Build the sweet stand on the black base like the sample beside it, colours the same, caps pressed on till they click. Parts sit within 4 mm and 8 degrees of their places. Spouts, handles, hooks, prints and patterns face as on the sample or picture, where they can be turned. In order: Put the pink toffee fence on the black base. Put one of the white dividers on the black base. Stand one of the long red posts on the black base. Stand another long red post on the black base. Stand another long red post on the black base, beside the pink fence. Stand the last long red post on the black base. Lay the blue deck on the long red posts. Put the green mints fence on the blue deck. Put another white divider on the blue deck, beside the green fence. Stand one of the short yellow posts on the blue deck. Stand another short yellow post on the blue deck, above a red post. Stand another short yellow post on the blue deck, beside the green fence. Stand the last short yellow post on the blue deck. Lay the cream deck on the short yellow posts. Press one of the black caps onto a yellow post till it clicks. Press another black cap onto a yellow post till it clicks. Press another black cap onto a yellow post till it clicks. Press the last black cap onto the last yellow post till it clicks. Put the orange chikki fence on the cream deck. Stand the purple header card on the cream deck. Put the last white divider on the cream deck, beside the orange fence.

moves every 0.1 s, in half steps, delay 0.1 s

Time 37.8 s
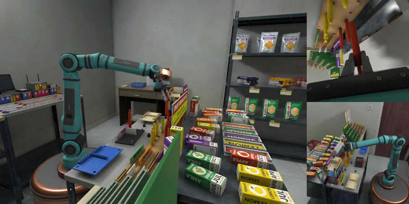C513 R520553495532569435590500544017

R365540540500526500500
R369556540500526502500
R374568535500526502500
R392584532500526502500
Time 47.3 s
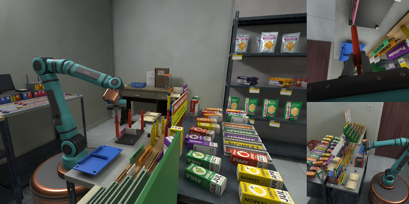C513 R449580468509581442599500516017

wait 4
R500498502
hold
hold
R498504502
R498512502
R498518502
R500522502
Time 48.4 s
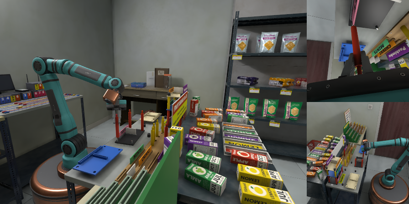C513 R449581468509581442599500516017

R500526500
R500530500
R500532500502500500500
R500534498504500500500
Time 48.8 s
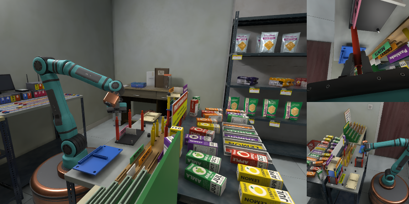C513 R449585468509581442599501516017

R500526498
R500522498
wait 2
R500510500502500500500
R498500502500500500517
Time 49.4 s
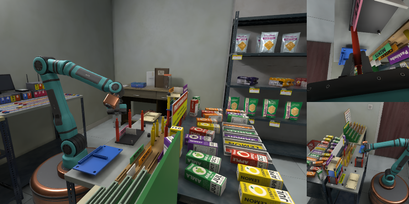C513 R449586468509581442599500516017

R498498502
hold
R498494502
hold
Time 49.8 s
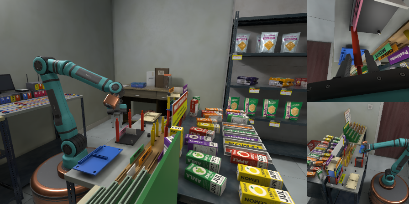C513 R449586468509581442599501516034

hold
hold
R498476502
R500452502
R500416500
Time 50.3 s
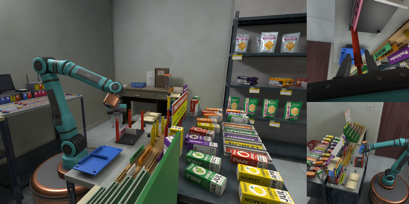C513 R449586468509581442599500516034

R506396500
R539404491
R577428482
R610458472
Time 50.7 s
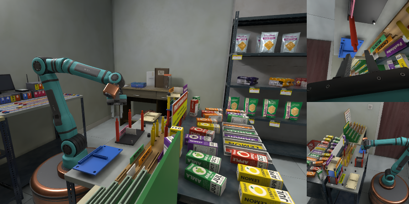C513 R450570468509581443599500516034

R626476469498500500508
R630486468
R630492470
R628494470500500498500
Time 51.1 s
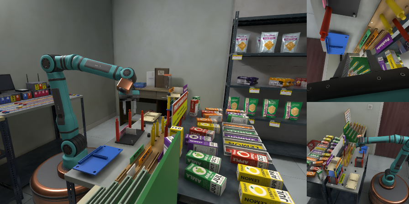C513 R471565462509581442599501516042

R628494468
R628494468
R626496469
R622502469
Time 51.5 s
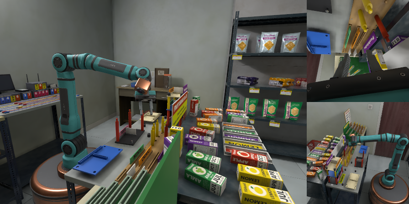C513 R494564456509581443599500515042

R612508472
R587516478
R557522486
R527516492
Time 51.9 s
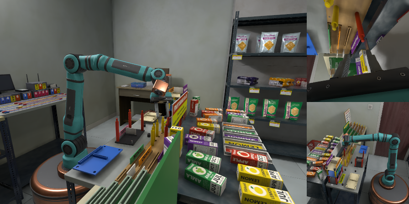C513 R515566451509581443599500515042

hold
hold
hold
hold
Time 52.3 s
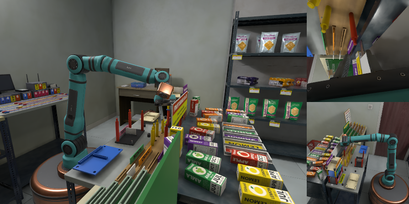C513 R518568450509581442599500516042

hold
R496498500
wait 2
R496520500
R496544500
R496574500
R498586500
